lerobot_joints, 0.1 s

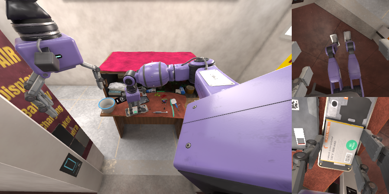R joints 71 79 -53 99 81 -77 -25, 566 -324 790, 0 0 -100, -89 46 0, 62. L joints 133 46 -69 103 110 -98 89, 483 -71 1113, 0 0 -100, 0 -100 0, 128. Torso joints 390. Camera 175 -58 1320, 53 -52 -67, -70 -71 0
{"right_j1.pos": 71.5, "right_j2.pos": 78.9, "right_j3.pos": -53.3, "right_j4.pos": 99.3, "right_j5.pos": 80.8, "right_j6.pos": -77.4, "right_j7.pos": -24.8, "right_grip.pos": 49, "left_j1.pos": 132.7, "left_j2.pos": 45.7, "left_j3.pos": -69.4, "left_j4.pos": 102.6, "left_j5.pos": 109.6, "left_j6.pos": -98.0, "left_j7.pos": 88.9, "left_grip.pos": 100, "t1.pos": 389.6}

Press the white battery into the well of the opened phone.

{"right_j1.pos": 71.5, "right_j2.pos": 78.8, "right_j3.pos": -53.4, "right_j4.pos": 99.2, "right_j5.pos": 80.7, "right_j6.pos": -77.3, "right_j7.pos": -24.8, "right_grip.pos": 60, "left_j1.pos": 132.7, "left_j2.pos": 45.6, "left_j3.pos": -69.4, "left_j4.pos": 102.5, "left_j5.pos": 109.6, "left_j6.pos": -98.0, "left_j7.pos": 88.9, "left_grip.pos": 100, "t1.pos": 389.6}
